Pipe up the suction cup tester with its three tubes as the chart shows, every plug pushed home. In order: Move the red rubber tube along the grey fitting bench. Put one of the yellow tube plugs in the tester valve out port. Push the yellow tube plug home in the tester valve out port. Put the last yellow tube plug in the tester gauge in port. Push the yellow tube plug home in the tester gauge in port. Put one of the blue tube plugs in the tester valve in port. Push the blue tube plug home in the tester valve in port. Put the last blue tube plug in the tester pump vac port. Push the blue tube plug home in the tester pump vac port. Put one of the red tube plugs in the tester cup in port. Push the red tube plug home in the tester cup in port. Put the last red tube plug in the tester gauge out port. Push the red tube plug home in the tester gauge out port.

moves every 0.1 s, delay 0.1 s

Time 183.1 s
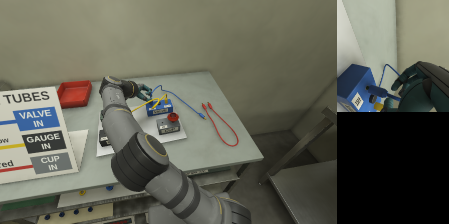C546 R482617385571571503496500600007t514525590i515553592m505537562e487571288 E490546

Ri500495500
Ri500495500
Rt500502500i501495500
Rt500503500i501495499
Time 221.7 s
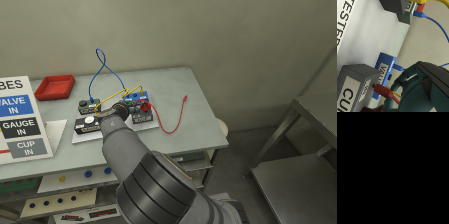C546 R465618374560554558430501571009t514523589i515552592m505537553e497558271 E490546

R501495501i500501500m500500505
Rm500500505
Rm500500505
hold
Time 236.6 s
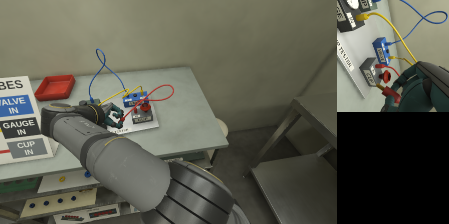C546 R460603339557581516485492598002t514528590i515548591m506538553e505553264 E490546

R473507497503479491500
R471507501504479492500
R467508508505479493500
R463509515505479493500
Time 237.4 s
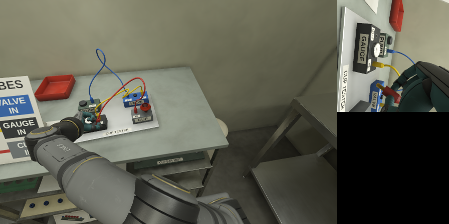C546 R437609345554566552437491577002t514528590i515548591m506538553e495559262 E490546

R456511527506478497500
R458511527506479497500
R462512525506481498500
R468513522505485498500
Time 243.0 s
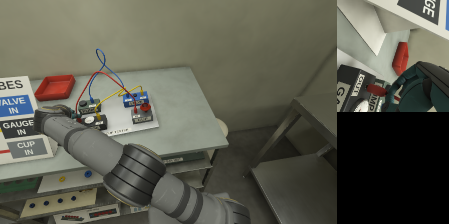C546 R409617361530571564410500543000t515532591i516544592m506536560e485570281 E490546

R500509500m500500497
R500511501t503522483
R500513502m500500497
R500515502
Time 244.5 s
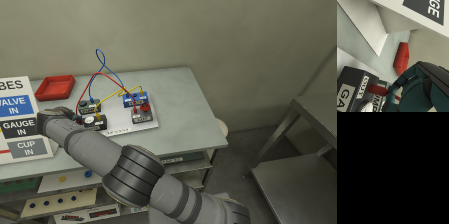C546 R408619361530571564410500543000t515532590i516545591m506538554e484571281 E490546

R496490488t498479502i497523501m500499504
R500477482500502500500t500479501m499500505
R505470477500505501500t500491499i499506499
R513469471500509502500t501498499
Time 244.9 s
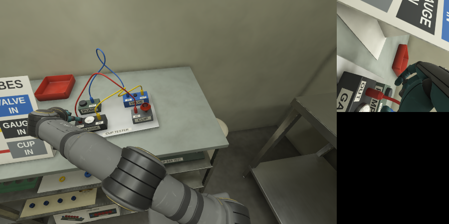C546 R408615356531571563410501544028t512511591i513568591m505537561e485569279 E490546

R522471468500513502500m500500501
R532473468500516502500
R538476472500519502500
R544478478499521503500
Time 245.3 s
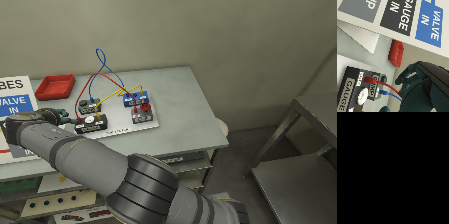C546 R416605345539572558418498557029t513511590i513568591m505537563e491563272 E490546

R546480484499522503500
R544481489500520503500e519488489
R538484492500518502500e515491491
R529488494500514501500
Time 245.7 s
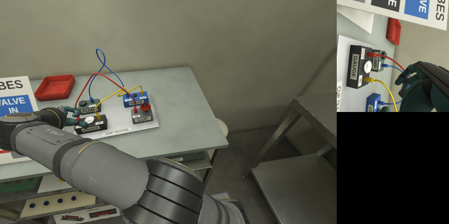C546 R431598339548574547434495575029t513511590i513568591m505537563e499557267 E490546

R521492497500510500500
R512496499500505500500
hold
R502499500500501500500
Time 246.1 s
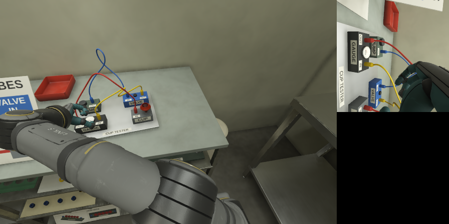C546 R438595337553574541443495582029t513511590i513568591m505537563e502555266 E490546

hold
hold
R501500501
hold
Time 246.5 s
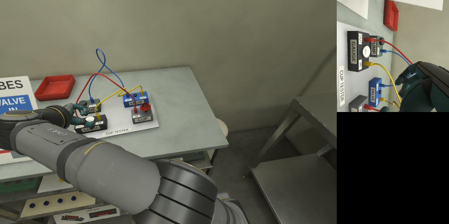C546 R438595337553574541444495582029t513511590i513568591m505537563e502555266 E490546

hold
hold
hold
hold
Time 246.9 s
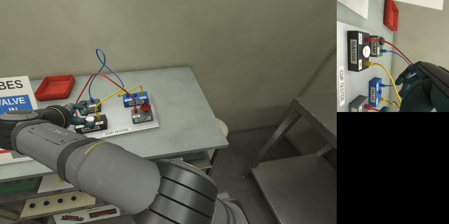C546 R438595337553574541444495582029t513511590i513568591m505537563e502555266 E490546

hold
hold
hold
hold
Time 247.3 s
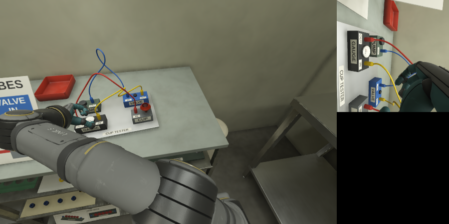C546 R438595337553574541444495582029t513511590i513568591m505537563e502555266 E490546

done
